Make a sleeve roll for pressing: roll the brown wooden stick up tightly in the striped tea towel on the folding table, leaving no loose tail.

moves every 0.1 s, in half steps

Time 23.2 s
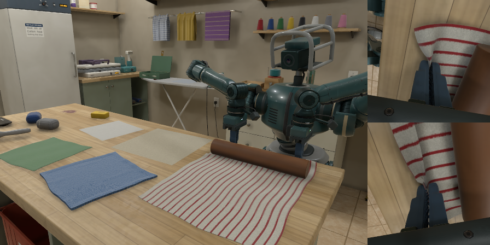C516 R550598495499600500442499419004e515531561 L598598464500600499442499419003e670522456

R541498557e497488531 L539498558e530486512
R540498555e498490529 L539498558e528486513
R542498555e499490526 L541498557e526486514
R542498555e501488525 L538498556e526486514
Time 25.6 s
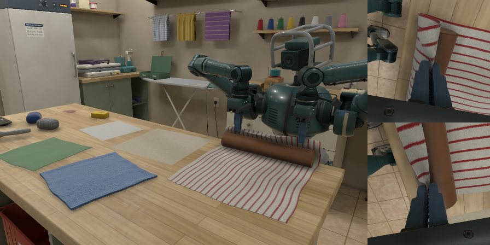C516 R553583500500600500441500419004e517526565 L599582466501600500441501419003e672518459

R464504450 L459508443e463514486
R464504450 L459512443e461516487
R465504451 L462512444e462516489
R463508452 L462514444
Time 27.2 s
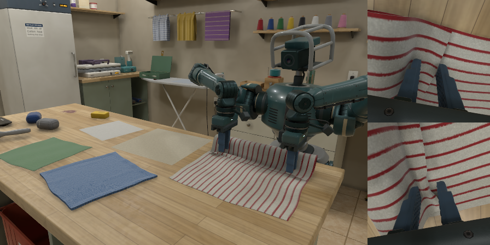C516 R537594478500600500441500419024e517535551 L584597444500600500441500419023e657529452

R498496494 L497496497
R494476489 L494476489e495490508
R490454485500500500516 L490452485500500500512
R496436495 L493432494
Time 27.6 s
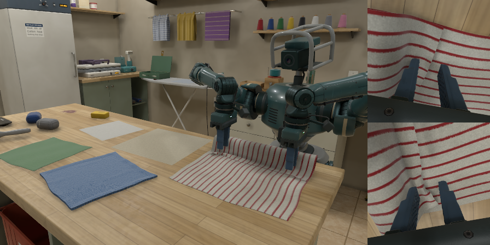C516 R535590476500600500441500419032e518533549 L582592442500600500441500419032e656527453

R505432507497500503523e515468511 L502426506499500503522
R509444514487500511500e508464533 L509436514490500508500
R512464515477500517522e499468548 L512454515482500513525
R509478512468500523500 L509470514471500520500
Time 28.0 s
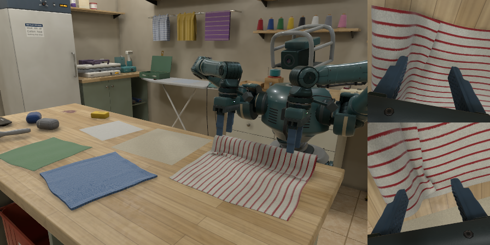C516 R537578478493599491442489420064e520527555 L583579444495600493441491420062e661521457

R506484511465500526520 L508480510464500524522
R508484510463500527500 L508484510461500527500
R508482510463500527520 L509484512462500529521
R509482512463500527500 L509482512461500527500e550484520
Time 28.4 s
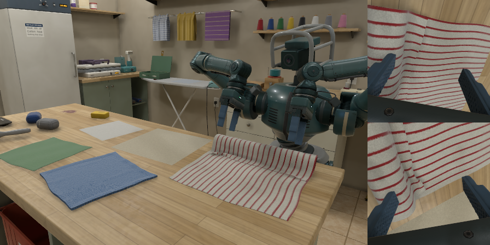C516 R539574480474590465447456427093e519522567 L585575446475591466447458427093e673515462

R509482512465500526517 L509482512463500527518e541498508
R506484511468500523500 L508482510466500524500e533508498
R505486509471500520500 L507484508469500520500e523510493
R504492505483500513500 L504490505482500513500
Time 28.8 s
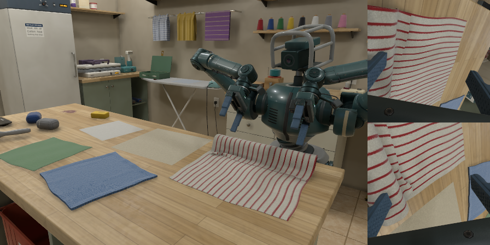C516 R540571483460573444457431441110e520520574 L587571448460573445457432441110e681515462

hold
R499500498
hold
R500504500 L498506501
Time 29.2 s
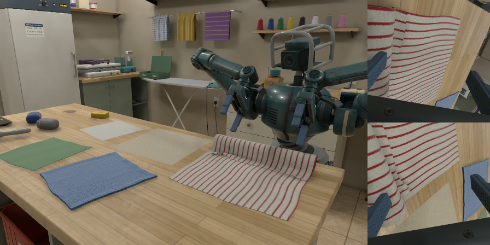C516 R540570483458571443458429443110e520519575 L587570449458571443458429443110e682516462

R501526502e500502496 L500528500
R499548498498500501500e497506486 L499546498498500501500
R485534478490500508500e495508481 L485532478489500506500
R469506456480500514500e496510478 L469508456480500514500
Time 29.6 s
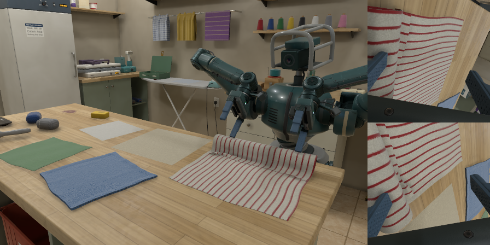C516 R539575481456567440460426445109e520520573 L586575448457568440460426446109e679516461

R457510443479500517500e494516472 L459510443477498517500
R457518442479500517500e492520467 L458516439477500517500
R458518445477500517500e491522465 L461518442476500516500
R458520445477500517500e490526463 L461518442478500515500
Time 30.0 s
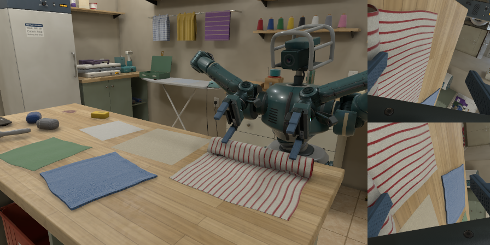C516 R531574470449549430471413460108e519523567 L577574436449550430471413460108e673519458

R455520444482500513500e490528463 L460520440479500512500
R455526442486500509500e490530463 L460524438485500510500
R451528439494500507500e492528462 L459528436491500505500e469548465
R451532437e496528461 L457530433e471552464
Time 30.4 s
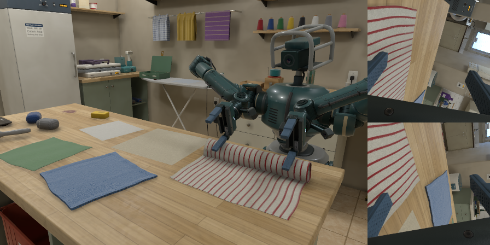C516 R523575459446537425477407470108e518528559 L569575425445538425478407469108e666526453

R450532436e498528460 L457532431
R455526442e500524466 L460526438
R472494466e503506486 L477496462
R494456496e507482512 L497456493
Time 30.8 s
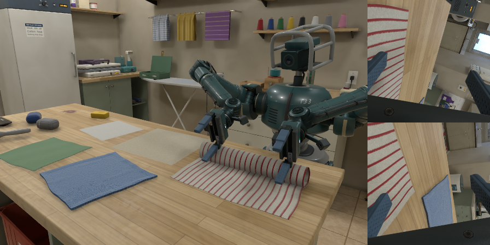C516 R514579446446539426477408468110e518531553 L560579412446539426477408468110e661531450

R525432538e505464541 L527432537
R550440571e504460556 L551440573498500501500
R566470589e502468557 L566470590
R566498589e501478549 L564496589
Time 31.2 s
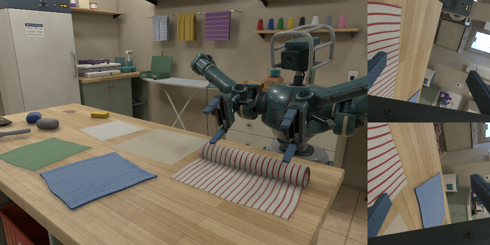C516 R523567459445537425478407470110e519524563 L569567425445537425478407470110e670523455

R541508557e502488527 L540506555
hold
R500502500 L502504499
hold
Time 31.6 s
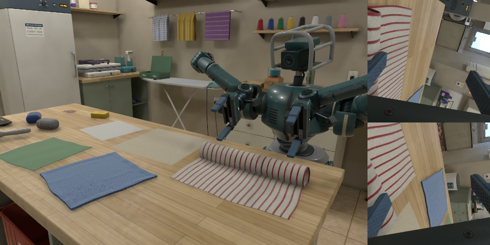C516 R528568466445537425478407470110e520522567 L575568432445537425478407470110e673522456

R499502498 L499502498
R491506486 L491506486
R483514477 L482514475
R484528480 L484528480
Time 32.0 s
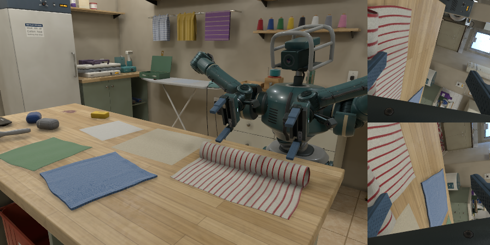C516 R526569463445537425478407470110e519523565 L573569429446538425478407470110e672523455

R489538487 L491538486
R478528470 L480530471
R461524448e499516468 L463524448
R449528434e501518463 L452530430
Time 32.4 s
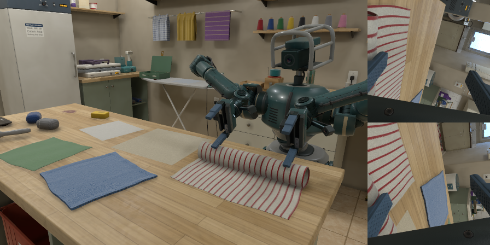C516 R522573457445536425479407471108e518526560 L568572423445536425479407471108e667527452

R449534434e500524460 L452534430
R453534437e500528460 L454536434
R453536437e502530459 L456536435
R453536437e503532456 L456536433
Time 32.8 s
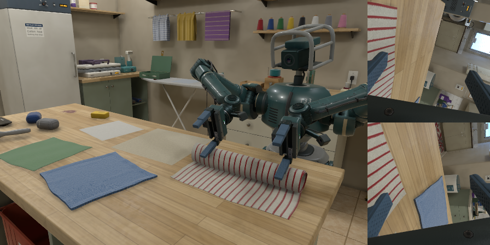C516 R512575443445537425478407470108e519531551 L558575409445537425479407469108e659531450

R453536437e505534456 L456536433
R453536437e506536455 L456536435
R451536437e509538452 L454534434
R452532435e508546452 L454534434e452552492
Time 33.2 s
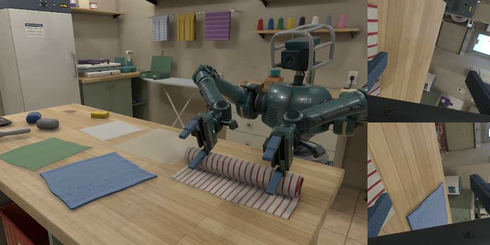C516 R502579429446539426477408469108e521537542 L548579396446539425478408468108e649537449

R456526440e503556458 L458526439e458556490
R473496463 L475496462
R496458495 L498458494
R533424547 L535422547
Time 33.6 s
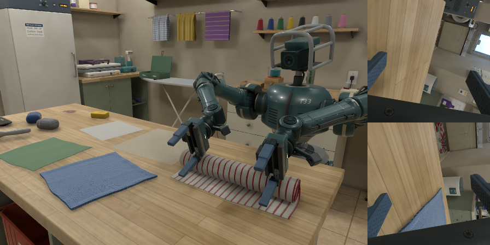C516 R496578422446539426477408469110e523541537 L543578388446539425477408468110e644542449

R567420592 L566420590e583426509
R584456616 L582454614e594436511
R583492612 L581494613e582460507
R550508569 L550510571
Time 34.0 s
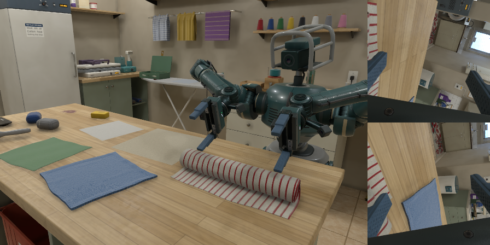C516 R512568444445537425478407470110e518530554 L559568410445537425478407470110e662530451

R518504525 L518504525
hold
hold
R499522498 L500524500
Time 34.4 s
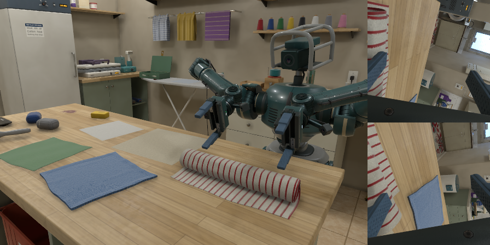C516 R514568447445537425478407470110e518529556 L561568413445537425478407470110e664529451

R495542493 L496542495498500501500
R482536475493500505500 L481534473493500505500
R469516456486500509500e499526470 L468516454488500509500
R457518442486500509500e503530463 L458520441486500509500
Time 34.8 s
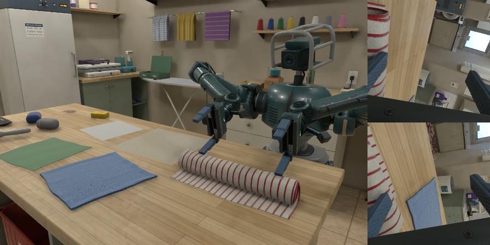C516 R511571442444530423482405476108e517533552 L558571409444530423482405475108e660533449

R456520440486498509500e502534461 L457522437485500510500
R456520440487498511500 L458522439484500508500
R456520440487500511500 L460522438486500508500
R456520440486500509500 L458522439486500508500e457542495
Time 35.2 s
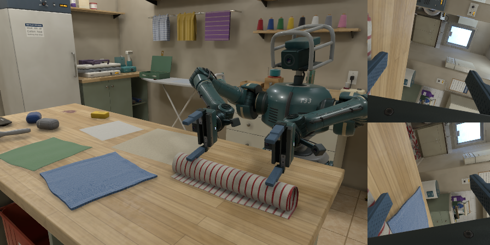C516 R502570430442516420491401487108e518540544 L549570396442516420491401487108e652541447

R456520440488500509500 L458522439488500507500e454542498
R454522436494498507500 L456524435493500503500e450540504
R453524432 L455524432e445540508
R450524431 L452526430e439544514
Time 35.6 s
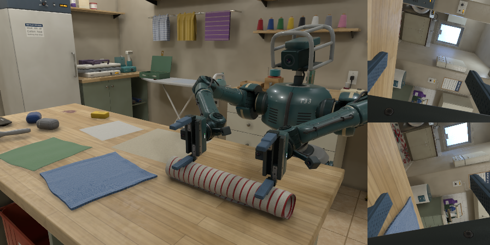C516 R493570417441508419495400494108e522548534 L539570384442508419496400493108e641548448

R454524436 L456526435499502498500e436546518
R469522458 L472522459
L490518485
hold
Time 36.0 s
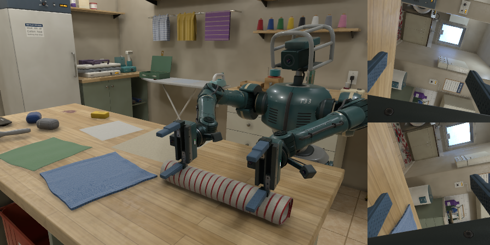C516 R487572409442509419494400493109e527553527 L533572375442509419495400492109e632554451

hold
R499502496 L500502496
R499488498 L501490497
R504468505500500500500 L506470504
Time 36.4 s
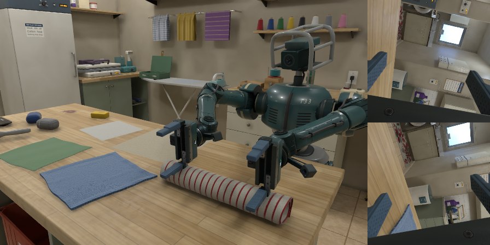C516 R487571409442510419494400492110e527553527 L533571375442510420494400492110e633553451

R512450519502500499500 L515450516501500497500
R529454543510500492500 L530454540512500491500
R542472561521502483500 L542472561522500485500
R554482574528502479500e494416562 L554482574529500480500
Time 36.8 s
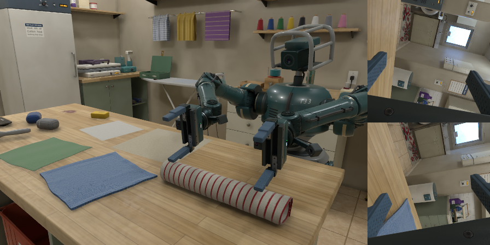C516 R491563415442516420490401487110e524541535 L538563381442517420490401487110e641541450

R558488581530500478500e498424563 L558486581532500477500
R559488582528500479500e498436563 L559488582528500479500e559434520
R558486581525500482500e499448560 L556486581525500482500e555444520
R558482579521500483500e500456556 L556482579522500485500e554454518
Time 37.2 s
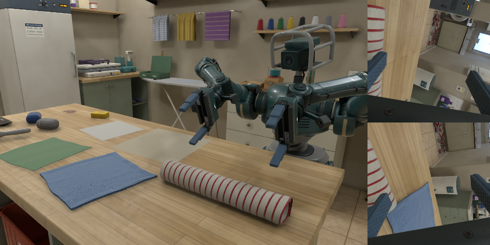C516 R505559434447542427475409466110e524526548 L552559400447543427475410466110e654527454

R557482577520500486500e501464553 L555482578520500486500e551462517
R549484567518500487500e502472544 L548484570519500488500e542470516
R539488552515500488500e504478533 L538486554515500490500
R521494528e503488518 L520494531
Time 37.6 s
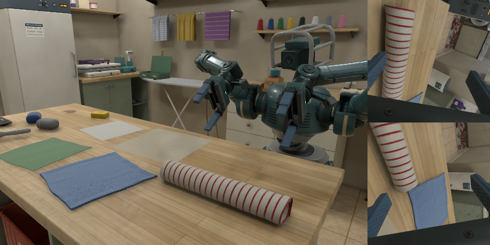C516 R515555448452556433467417455110e524520558 L562555415451556433467417455110e664520457

R508498510e502496506 L506498511
hold
L499500498502500499500
hold
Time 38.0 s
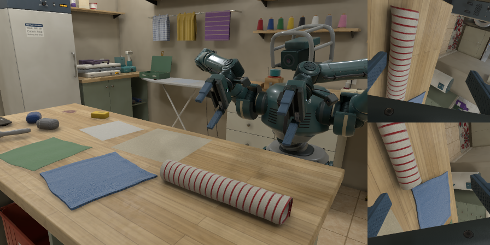C516 R517555450452557433466418454110e524519559 L563555416452557434466418454110e665520458

hold
hold
hold
hold
